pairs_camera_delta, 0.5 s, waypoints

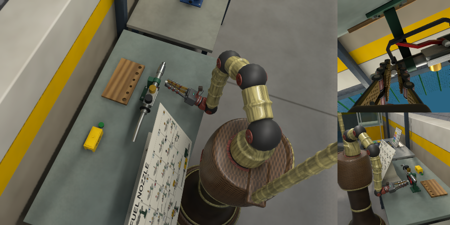R 0 -160 1695, -88 -47 -11, -24 62 -75, 14. Base. Camera 1556, 9 -45 -89

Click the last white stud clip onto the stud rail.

position x=-11 y=-6 z=-3 rotation rx=-4.2 ry=-1.5 rz=+0.3 grip=-6 | base forward=+0 left=+0 turn_left=+0.0
